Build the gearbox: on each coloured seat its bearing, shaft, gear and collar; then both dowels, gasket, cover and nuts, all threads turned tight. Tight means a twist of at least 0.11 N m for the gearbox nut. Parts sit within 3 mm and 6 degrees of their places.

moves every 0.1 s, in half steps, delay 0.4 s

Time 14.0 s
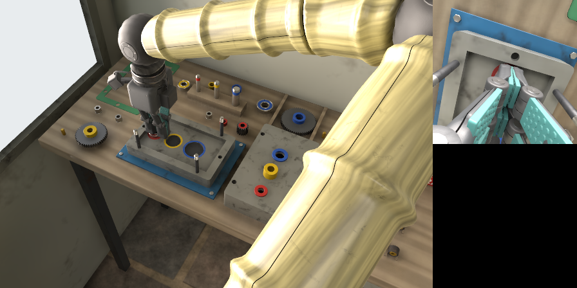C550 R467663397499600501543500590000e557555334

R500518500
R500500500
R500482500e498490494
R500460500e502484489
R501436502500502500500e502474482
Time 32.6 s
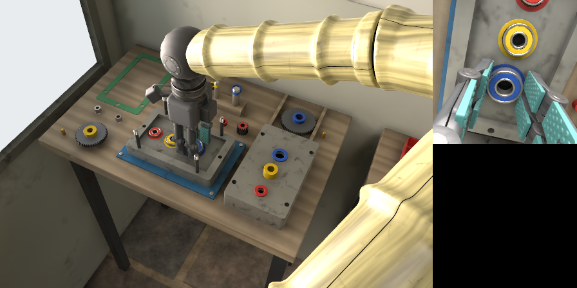C550 R487662387500600500545500589037e573557318

R500500500500502500500
R500498500500522500500
R500500500
R500502500500500500500
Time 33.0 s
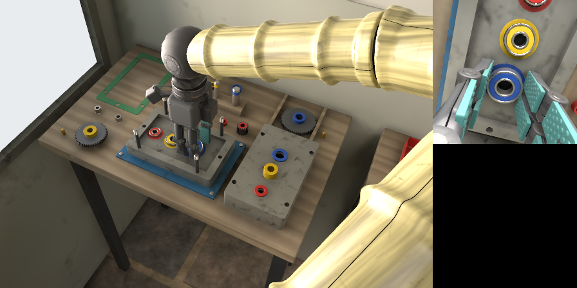C550 R488662387500600500541500591037e573557318

R498502501500494500500
hold
hold
R498500501500498500510
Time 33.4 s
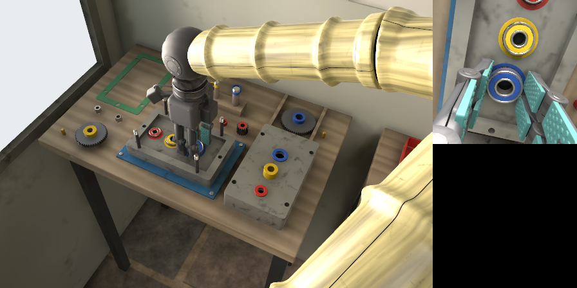C550 R488662387500600500546500589037e573557318

R498496501500498500508
R498488501
R500480500
R500484500e504500494
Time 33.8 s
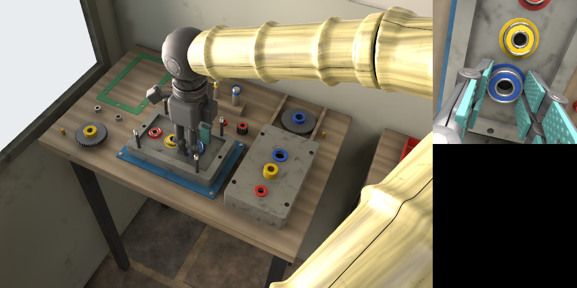C550 R488663387500600500544500590037e573557319

hold
hold
R500500500500500500467
hold
